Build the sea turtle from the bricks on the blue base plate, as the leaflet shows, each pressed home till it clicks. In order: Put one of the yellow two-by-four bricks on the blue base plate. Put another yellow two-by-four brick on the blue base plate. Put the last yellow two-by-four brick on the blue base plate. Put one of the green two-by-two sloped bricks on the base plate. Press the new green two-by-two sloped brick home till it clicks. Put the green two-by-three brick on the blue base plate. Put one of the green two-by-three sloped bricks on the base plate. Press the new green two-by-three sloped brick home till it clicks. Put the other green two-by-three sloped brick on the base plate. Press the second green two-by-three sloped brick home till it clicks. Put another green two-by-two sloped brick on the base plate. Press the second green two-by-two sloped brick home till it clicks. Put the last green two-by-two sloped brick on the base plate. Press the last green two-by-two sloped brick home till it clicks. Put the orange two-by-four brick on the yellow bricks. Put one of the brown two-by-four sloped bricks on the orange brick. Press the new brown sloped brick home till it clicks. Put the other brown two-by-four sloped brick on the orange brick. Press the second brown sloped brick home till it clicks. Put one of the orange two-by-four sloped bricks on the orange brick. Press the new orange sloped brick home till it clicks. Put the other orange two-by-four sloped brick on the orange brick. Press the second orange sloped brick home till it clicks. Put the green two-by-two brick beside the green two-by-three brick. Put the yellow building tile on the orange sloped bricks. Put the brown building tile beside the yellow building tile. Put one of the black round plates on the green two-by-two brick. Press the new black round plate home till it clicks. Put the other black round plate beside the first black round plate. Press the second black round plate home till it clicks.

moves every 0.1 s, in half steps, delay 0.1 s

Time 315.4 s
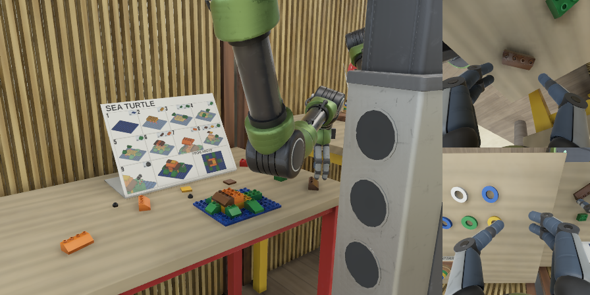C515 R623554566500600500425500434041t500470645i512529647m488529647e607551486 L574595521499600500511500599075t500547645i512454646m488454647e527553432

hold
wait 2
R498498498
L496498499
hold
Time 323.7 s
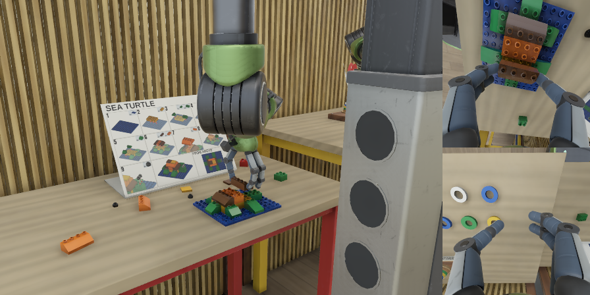C515 R622554566500600500425500434041t500470645i512529647m488529647e607517470 L513591490500600500431500572063t500540645i512466647m488454647e504522394

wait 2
L501506496500498500500
L501514494
L499522494500496500500
L497526493
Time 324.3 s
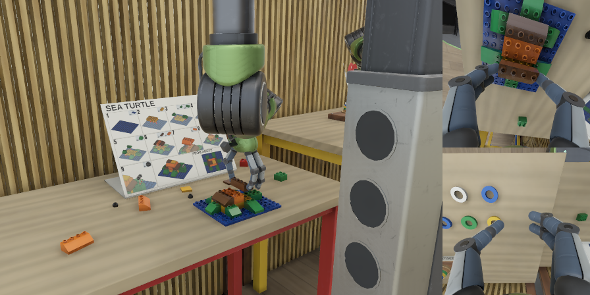C515 R622554566500600500425500434041t500470645i512529647m488529647e607518470 L513591490501600500430500572063t500540645i512466647m488454647e504522394

L495524493
L497520495
L497516495
L498510498
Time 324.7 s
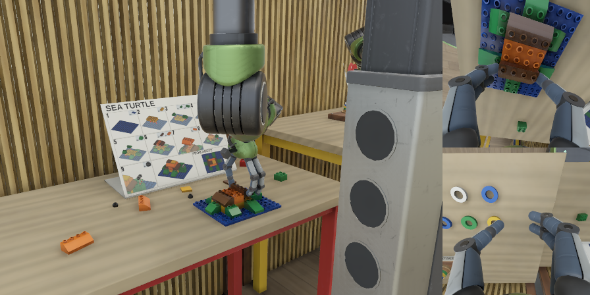C515 R622554566500600500425500434041t500470645i512529647m488529647e607518470 L513596489501600500429501571063t500540645i512466647m488454647e504522394

L498506498
hold
hold
Lt500499500i500502500
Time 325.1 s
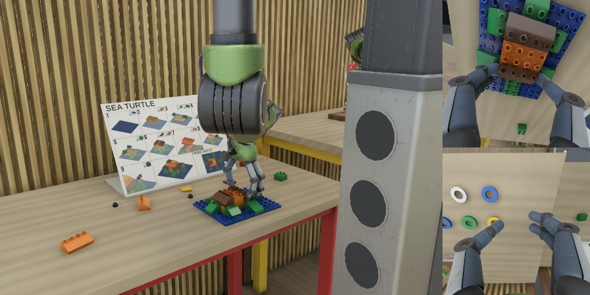C515 R622554566500600500425500434041t500470645i512529647m488529647e607518470 L513597489501600500429500571064t500541645i512465647m488454647e504522395

Li500501500
Lt500501500i500499500m500499500
L500496498t500502500i500499500m500497500
L500482498500502500500t500503500i500498500m500496500
L501466496502504502500t500503500i500497500m500497500
L504460493m500501500
L509466486t500502500i500493500m500503500
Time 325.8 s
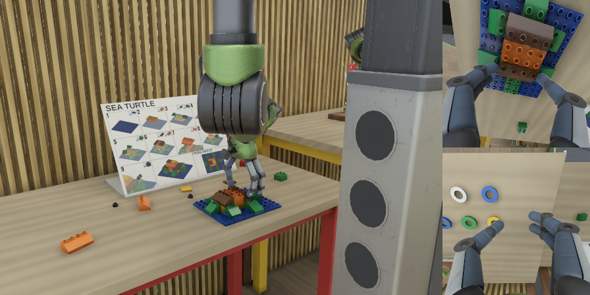C515 R622554566500600500425500434041t500470645i512529647m488529647e607518470 L513595489500600500430500571070t500544645i512462647m488451647e504522394

L521478472500500500500m500504500
L532490458
L537500453
L532506458
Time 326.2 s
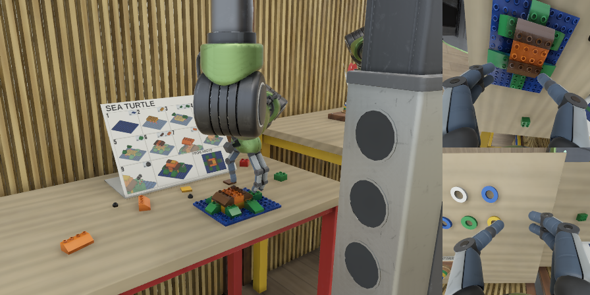C515 R622554566500600500425500434041t500470645i512529647m488529647e607518470 L515591486500600500430499572073t500545645i512456647m488454647e503522391

L521512472
L509516486
L504520493497500497500
L499524494495500495500
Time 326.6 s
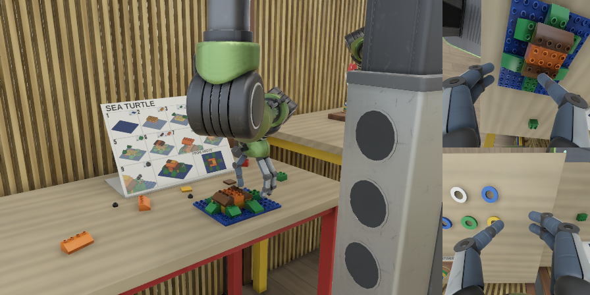C515 R622554566500600500425500434041t500470645i512529647m488529647e607517470 L520592480500600500430499572073t500545645i512456647m488455647e501522388

L498526491493500494500
L498532489491500494500
L497536487489500494500t500500501
L497538487489500494500
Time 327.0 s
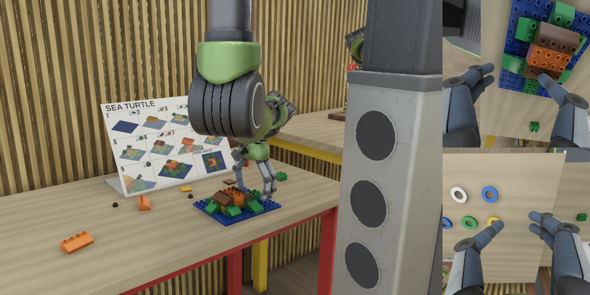C515 R623554566500600500425500434041t500470645i512529647m488529647e607517471 L520594480501600499430501572073t500546644i512456647m488455647e502522389

Lt500500502
L497536487
L496520491493500494500t500500503
L497502497498500498500
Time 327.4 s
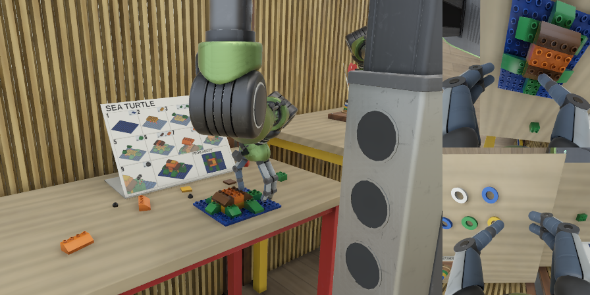C515 R623554566499600500425500434041t500470645i512529647m488529647e607517471 L520594480500600500430500572073t500546644i512456647m488455647e502522389

L496488499498500498500
L498478500498500498500
L498478500t500500501
L500482498
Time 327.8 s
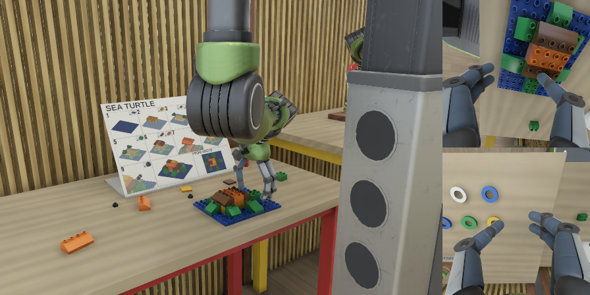C515 R622554567500600500425500434041t500470645i512529647m488529647e607518471 L520593480499600501431499572073t500545647i512456647m488455647e501522388

Lt500500499
hold
hold
Lt500500499
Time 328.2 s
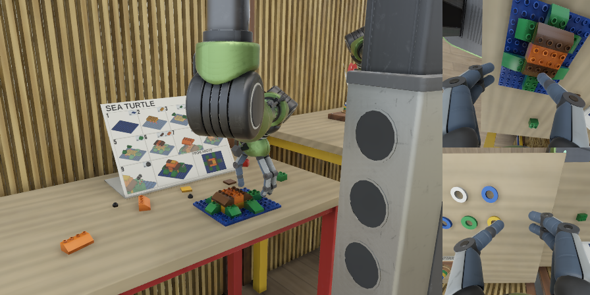C515 R623554566500600500425500434041t500470645i512529647m488529647e607518470 L520591480500600500430500572073t500545646i512456647m488455647e501522388

hold
R495500497 Lt500502500i500498500m500499500
R476506489 L500490498t500502500
R449514479 L497484495
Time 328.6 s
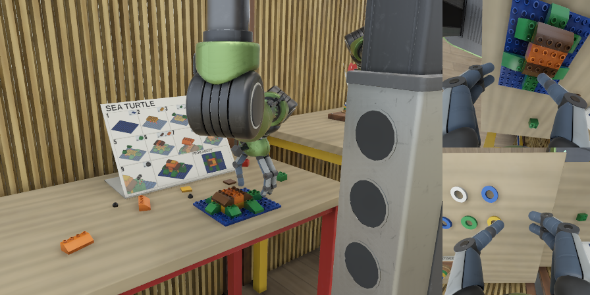C515 R622554566500600500425500434041t500470645i512529647m488529647e607517470 L520591480500600500430500572073t500546646i512456647m488455647e501522388

R412526464 L478484487500494500500
R379536453 L452492477500484500500
R357546444 L412500460500470500500
R347548440 L383506448500458500500
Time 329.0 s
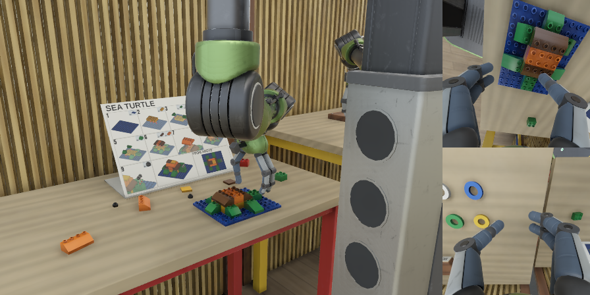C515 R611558562500600500425500434041t500470645i512529647m488529647e604519466 L517589479500600500429500570076t500547646i512454647m488454647e501521386

R343548439 L362508437500446500500
R343548439 L355508431500440502500
R345550441 L355508431500434502500
R347552442 L355508431500432502500
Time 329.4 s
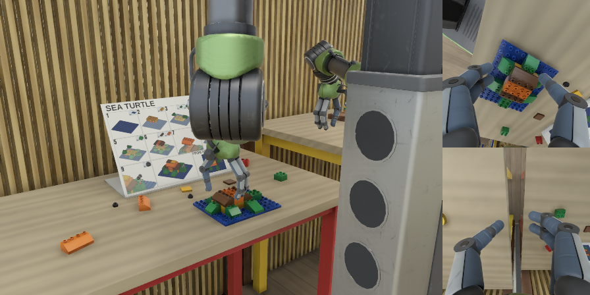C515 R585566553500600500425500434041t500470645i512529647m488529647e600520460 L497590470501600500412501548076t500547646i512454647m488454647e503520377

R349558442500498500500 L357508434500428502500
R357566444 L357508434500428502500
R377584453 L357508434499426504500
R406598463 L356506436499428504500
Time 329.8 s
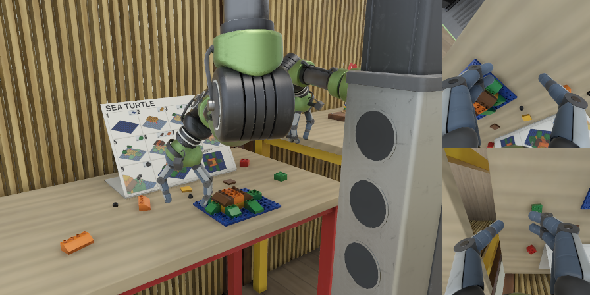C515 R560575544501600500425501434041t500470645i512529647m488529647e594520459 L473591460501600500401501511076t500547646i512454647m488454647e510519375

R442594477 L355506433499428504500
R470576485 L355506433500428502500
R489546494 L353508433500430502500
L353508433498434502500
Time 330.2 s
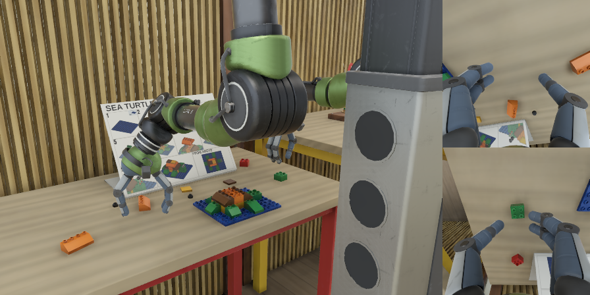C515 R548590539501600500425501434041t500470645i512529647m488529647e589518462 L450593449501600501404501471076t500547646i512454647m488454647e514521384

R500506498 L358506436498442502500
L368504438498450502500
L394504450497462503500
L422502464497472503500
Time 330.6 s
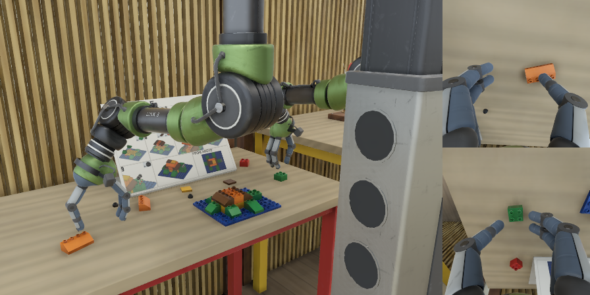C515 R547593538500600500425500434041t500470645i512529647m488529647e588518462 L427594439501600501420501440076t500547646i512454647m488454647e507522396

L455500480
hold
L495498495
hold
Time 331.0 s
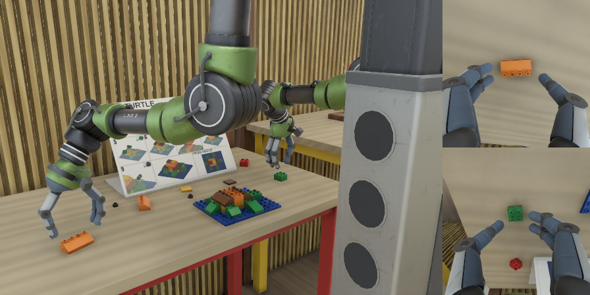C515 R547593538500600500425500434041t500470645i512529647m488529647e588518462 L416595434500600500428500431076t500547646i512454647m488454647e500522400

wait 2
L500498500
hold
R502500500 L502498502
hold
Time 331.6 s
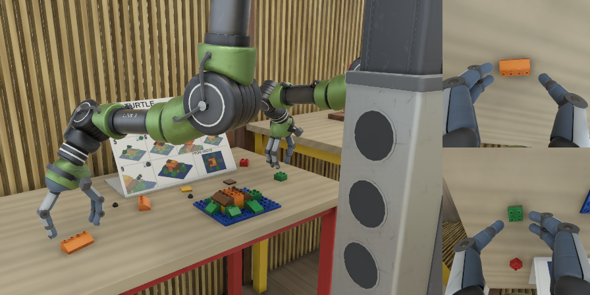C515 R547593538500600500425500434041t500470645i512529647m488529647e588518462 L416595434500600499428499431076t500547646i512454647m488454647e500522400

L504498501
R502498498
R502498498
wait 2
L502514498502500498500
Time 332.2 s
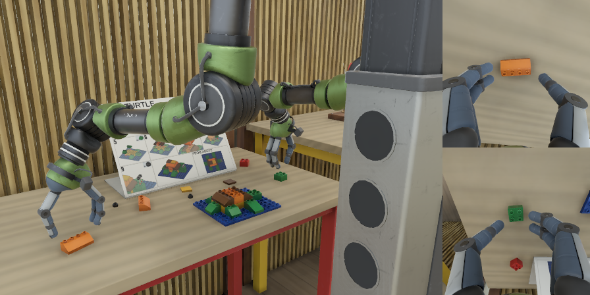C515 R547593539500600500425500434041t500470645i512529647m488529647e588518462 L416595434500600499428499431076t500547646i512454647m488454647e500522400

L502530498
L502542498
L500544498
L500536498
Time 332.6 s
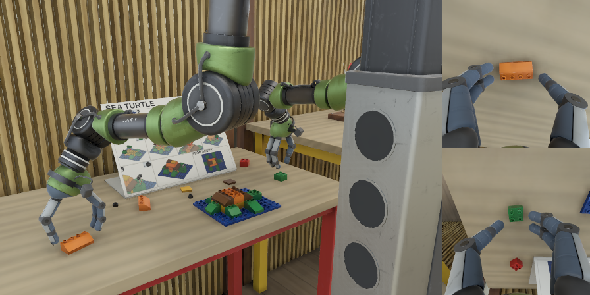C515 R547593539500600500425500434041t500470645i512529647m488529647e588518462 L417599435500600500428500431076t500547646i512454647m488454647e499522401

L502526498
L502514498
hold
hold
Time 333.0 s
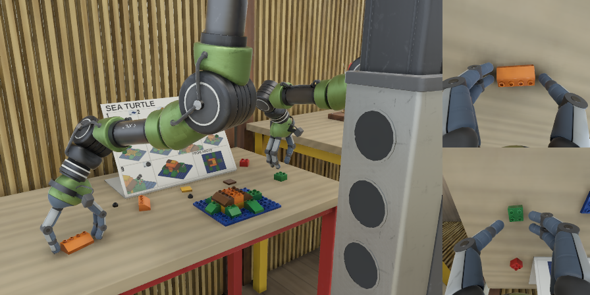C515 R547593539500600500425500434041t500470645i512529647m488529647e588518462 L417604434500600500428500431076t500547646i512454647m488454647e498522401

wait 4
L502500498
hold
hold
Lt500492500m500513500
hold
Lt500493500
hold
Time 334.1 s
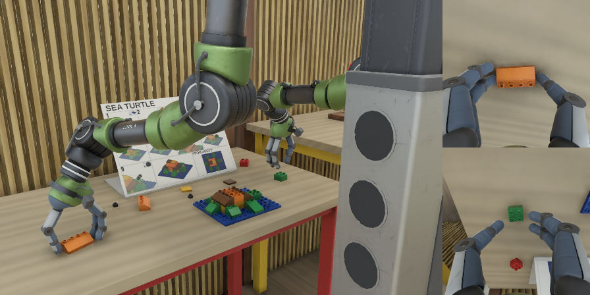C515 R547593539500600500425500434041t500470645i512529647m488529647e588518462 L417604434500600500428500431066t500542646i512454647m488463647e498522401

Lt500495500m500507499
Lt500494499m500509498
Lt500492499m500512497
Lt500491498m500514496
Lt500490499m500516496
Lt500489499m500518496
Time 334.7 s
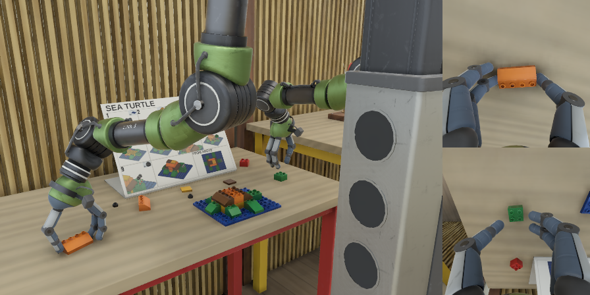C515 R547593539500600500425500434041t500470645i512529647m488529647e588518462 L417604434500600500428500431063t500540645i512454647m488465646e498522401

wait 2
L502494498
L502488498500498500500
L508468502500494500500
L517448508500484500500
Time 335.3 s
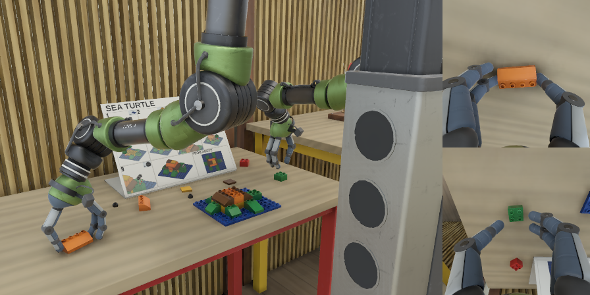C515 R547593539500600500425500434041t500470645i512529647m488529647e588518462 L417603434500600500428500430063t500540645i512454647m488465646e498522401

L545436526500460500500
L576436547502436500500
L596454566504416501500
L599472581507406504500
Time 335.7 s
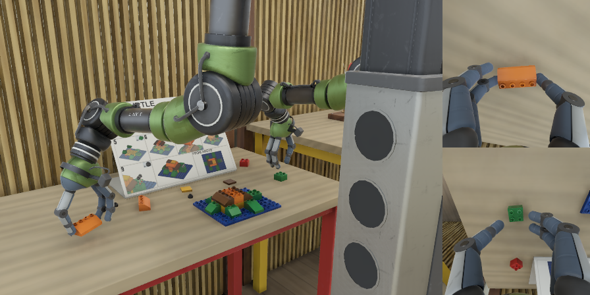C515 R547593539500600500425500434041t500470645i512529647m488529647e588518462 L424594439500600501446501416063t500540645i512454647m488465646e500522401

L585490599519404506500
L567500613528408510500
L556506619537408510500
L552506618541406507500
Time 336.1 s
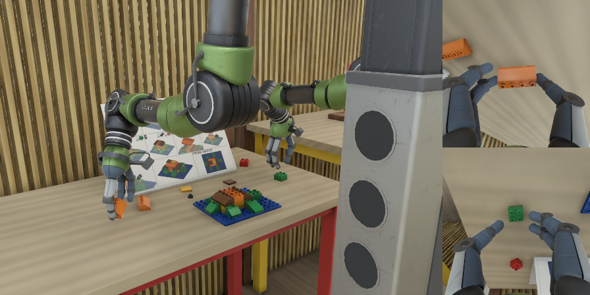C515 R547593539500600500425500434041t500470645i512529647m488529647e588518462 L437592456492599510496510401063t500540645i512454647m488465646e500522403

L559502605539400498500
L570500591535396489500
L585496572527394479500
L599494554516394473500
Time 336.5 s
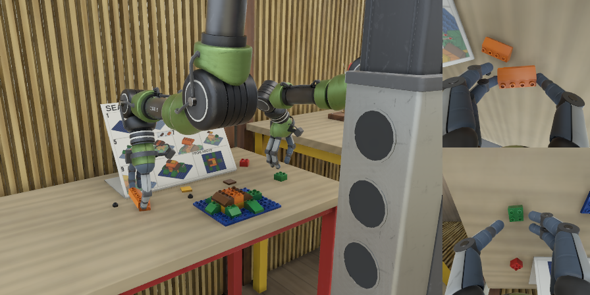C515 R547593539500600500425500434041t500470645i512529647m488529647e588518462 L447593473482596523548529417063t500540645i512454647m488465646e499522405

L614490533505396466500
L624486515494400462500
L633482499484406462500
L639480492477412464500
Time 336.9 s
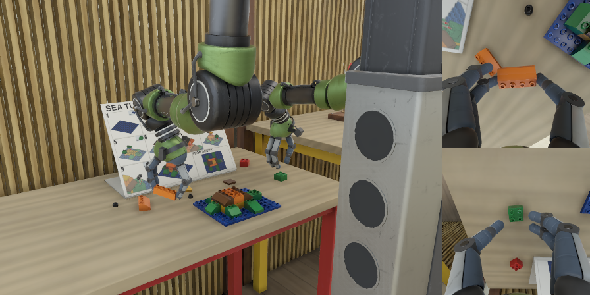C515 R547593539500600500425500434041t500470645i512529647m488529647e588518462 L464591479486598516589519459063t500540645i512454647m488465646e501522404

L641482502478412471500
L639486520484410478500
L630492541491410486500
L619498553496416491500
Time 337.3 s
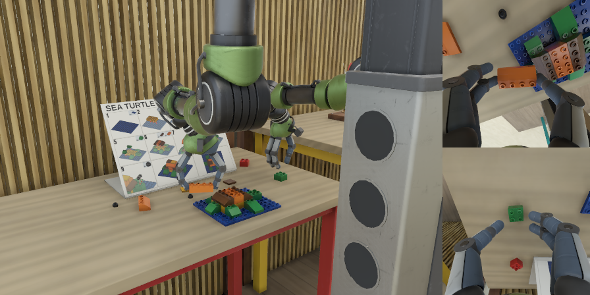C515 R547593539500600500425500434041t500470645i512529647m488529647e588518462 L487589480497600501600503506063t500540645i512454647m488465646e504522400

L594506549499432496500
L569514538503452497500
L540514523502472498500
hold
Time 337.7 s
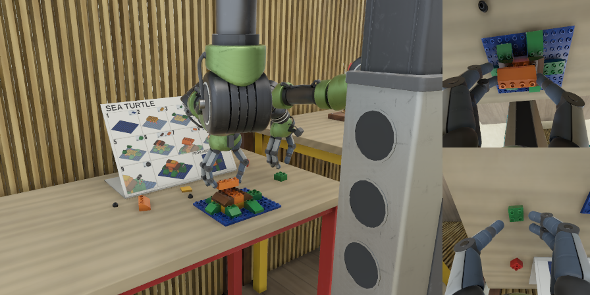C515 R547593539500600500425500434041t500470645i512529647m488529647e588518462 L502590487499600499591501541063t500540645i512454647m488465646e505522397

hold
hold
hold
L498502498504502499500
L497504497505502497500
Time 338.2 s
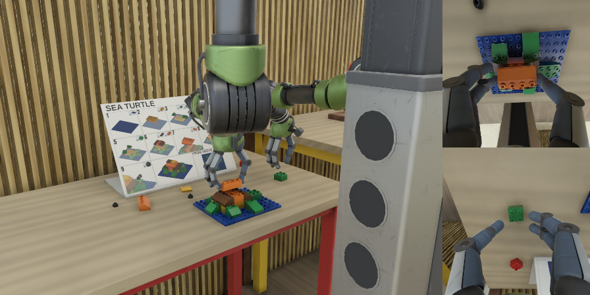C515 R547593539500600500425500434041t500470645i512529647m488529647e588518462 L503590488500600499590501544063t500540645i512454647m488465646e505522397

L497506497
L496506499502502498500
L498508500
L500508500
